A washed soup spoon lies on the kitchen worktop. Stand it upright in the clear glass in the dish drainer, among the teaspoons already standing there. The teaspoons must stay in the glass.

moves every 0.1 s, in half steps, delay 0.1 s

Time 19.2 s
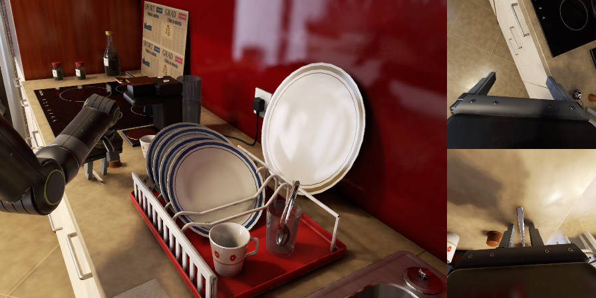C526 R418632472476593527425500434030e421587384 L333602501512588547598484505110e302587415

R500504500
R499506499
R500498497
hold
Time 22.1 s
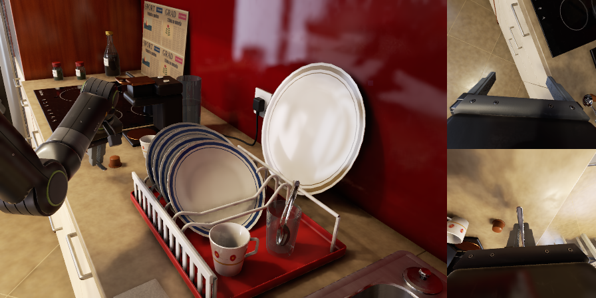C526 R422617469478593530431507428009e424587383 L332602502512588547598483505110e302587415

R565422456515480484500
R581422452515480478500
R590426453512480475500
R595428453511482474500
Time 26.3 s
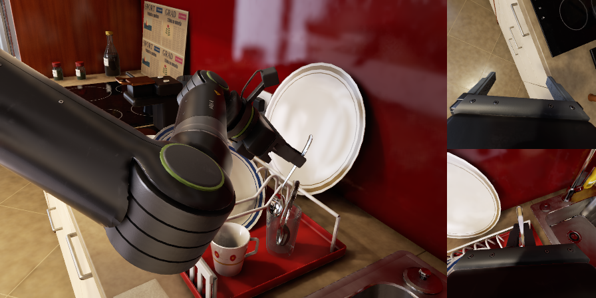C526 R536583403579558520522504402010e487553319 L333602501512588547599484505110e301587415

R496532498
R496526498
R497522497
R497520497
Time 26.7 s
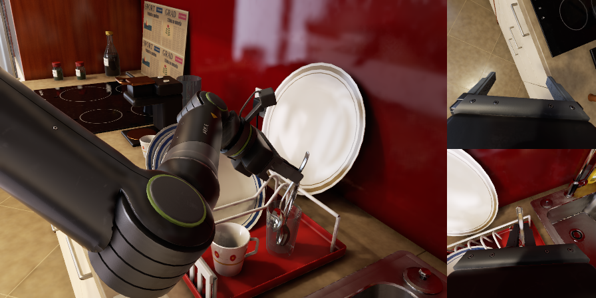C526 R536590403579558520522504402010e483559319 L333602501512588547599484505110e301587415

R497520497
R497518497
R497516500
R497514500
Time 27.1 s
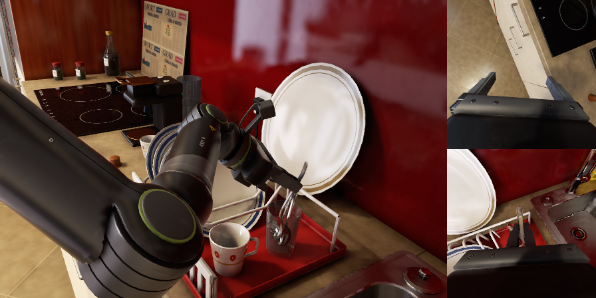C526 R536595403579558520522503403010e480563320 L333602501512588547599484505110e301587415

R497512497
R497512497
R496510498
R496506498
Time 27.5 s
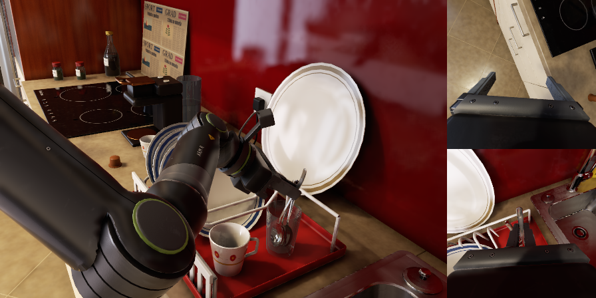C526 R536598403579558520522503403010e479565320 L333602501512588547599484505110e301587415

R497506497
hold
hold
R499500499500500500511
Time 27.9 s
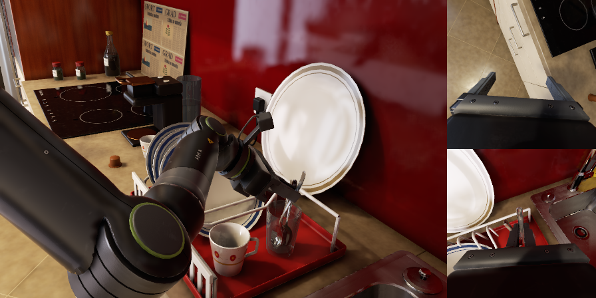C526 R536599403579557520522504403010e478566320 L333602501512588547599484505110e301587415

hold
hold
hold
R496496498
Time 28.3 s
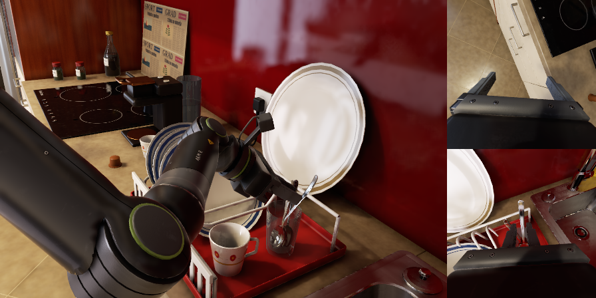C526 R536600403579558520522504403021e478566320 L333602501512588547599484505110e302587415

R489488497
R480480494
R473472492
R469464490500500503539
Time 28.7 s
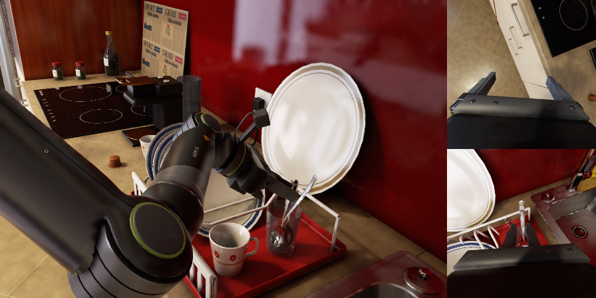C526 R532595402579558520522504403021e479564318 L333602501512588547599484505110e301587415

R466456490498500510500
R464450490495500515500
R464448490495500521500
R464448490495500524500
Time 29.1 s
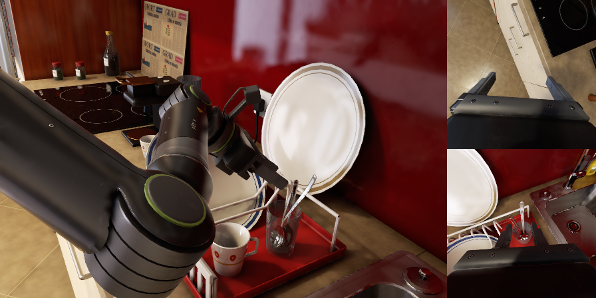C526 R525585400571568518522504402060e486552317 L333602501512588547599484505110e301587415

R466442490495502524500
R469438490495502521500
R473444492495500515500
R480458494
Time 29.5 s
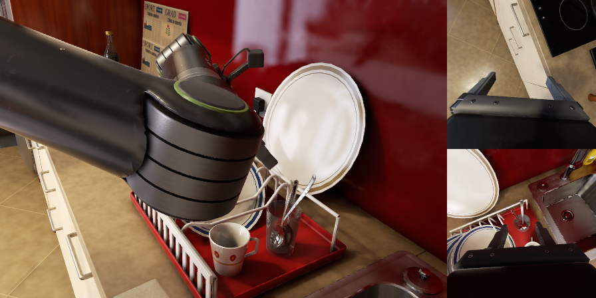C526 R519573399561577515521503402060e494531317 L333602501512588547599484505110e301587415

R490476495500500503500
R494490497
hold
hold
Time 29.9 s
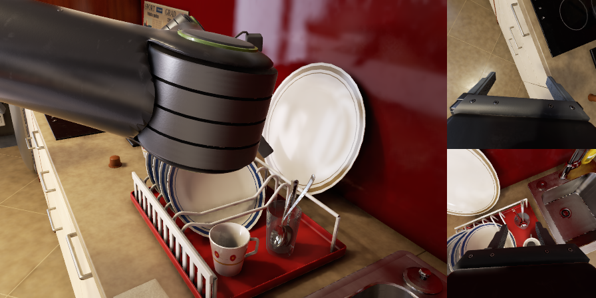C526 R518571399561578515521503402060e495526318 L333602501512588547599484505110e301587415

hold
hold
hold
hold
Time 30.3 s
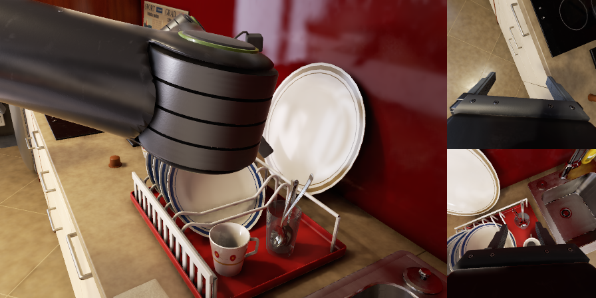C526 R518571399561578515521503402060e495526318 L333602501512588547599484505110e301587415

hold
hold
hold
hold
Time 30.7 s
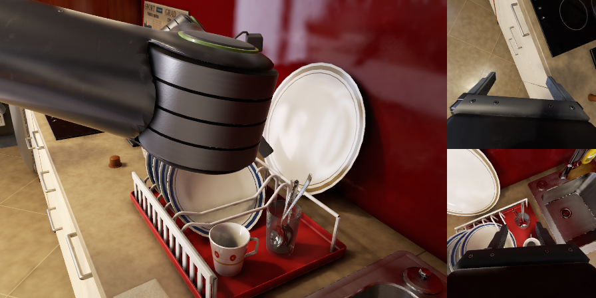C526 R518571399561578515521503402060e495526318 L333602501512588547599484505110e301587415

hold
hold
hold
hold
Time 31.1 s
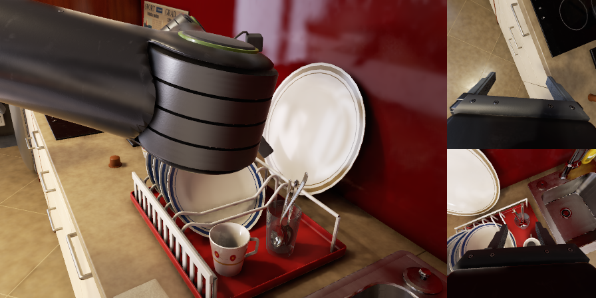C526 R518571399561578515521503402060e495526318 L333602501512588547599484505110e301587415

hold
hold
hold
hold
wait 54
done
